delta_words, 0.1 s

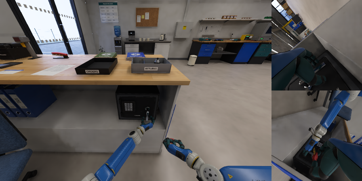R 216 540 309, 16 34 93, -98 0 18, 11, tips 17 27 107, 18 64 108, 6 44 67. L 97 617 533, 1 9 100, -100 0 1, 49, tips 15 -15 124, 21 -79 126, 4 -79 125. Base. Head 0 32. Camera 1110, 0 53 85, 100 0 0

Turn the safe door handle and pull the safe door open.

R right 0 tipaway 0 close 3t499501499i501496499m500500500 L away 5 tipaway 0 open 1t500500500i500500500m500500500 B500500500
